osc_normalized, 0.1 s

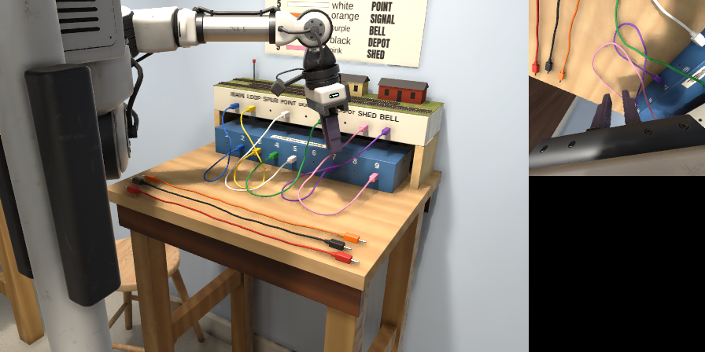R 729 -98 122, 9 -21 -97, 71 70 -9, 20. Base. Camera -59 -447 407, 77 50 -38, 55 -84 1

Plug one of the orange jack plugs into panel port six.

[-0.068, -0.056, -0.027, -0.024, -0.029, -0.109, 0.64, 0.000, 0.000, 0.000]
